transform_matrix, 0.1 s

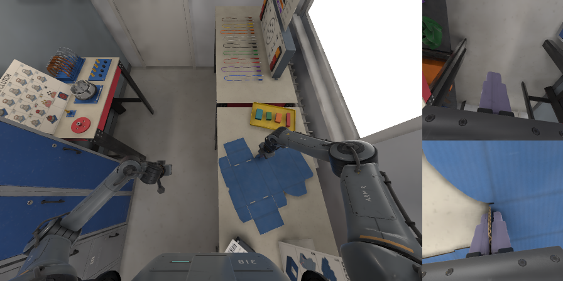R 463 -334 22, -5 -2 -100, -94 -33 5, 7. L 355 240 153, 28 0 -96, 0 100 0, 0. Base. Head 0 69. Camera 216 0 923, 36 0 -93, 0 -100 0
right matrix: 0.333 -0.942 -0.050 0.463 -0.943 -0.332 -0.020 -0.334 0.002 0.054 -0.999 0.022; gripper: 0.007
left matrix: -0.960 0.001 0.279 0.355 0.001 1.000 -0.001 0.240 -0.279 0.000 -0.960 0.153; gripper: 0.000
base: 0.000 0.000 0.000
head: 0.000 1.200

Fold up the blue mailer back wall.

right matrix: 0.415 -0.909 -0.044 0.472 -0.910 -0.414 -0.029 -0.314 0.008 0.052 -0.999 0.022; gripper: 0.000
left matrix: -0.960 0.002 0.280 0.355 0.001 1.000 -0.002 0.240 -0.280 -0.001 -0.960 0.153
